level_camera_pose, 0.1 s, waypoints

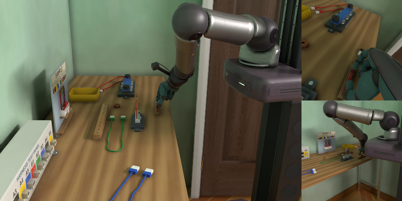R 32 514 1322, -37 93 -1, -5 0 100, 16, tips 17 25 106, 17 69 108, 6 43 74, -10 41 66, -22 39 59. Base. Camera 548, 0 35 94, 100 -1 0
R508628581463593499495500600016t500500500i500500500m500500500r500500500l500500500 B500500500

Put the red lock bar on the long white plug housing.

R508629581463593498495500600016l501500499
